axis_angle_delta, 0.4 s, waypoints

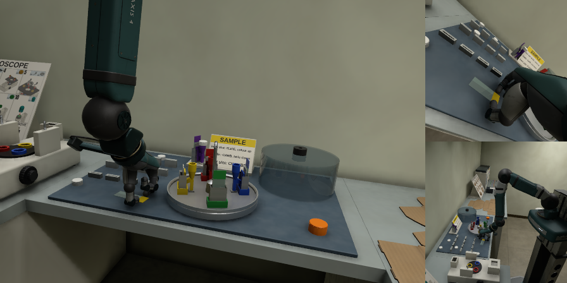R 434 -201 4, 2 0 -100, 86 -51 2, 11, tips 17 28 106, 18 64 108, 6 45 65. Base. Camera -186 -270 313, 96 -12 -26, -10 -99 7

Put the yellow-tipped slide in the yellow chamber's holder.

position: 0.0 -0.1 0.2; rotation: -0.64 0.53 -0.55 0.2; gripper: 0.7; thumb: 0.0 0.2 -0.1; index: 0.1 -0.4 -0.1; middle: 0.0 0.0 0.0
base: 0.0 0.0 0.0
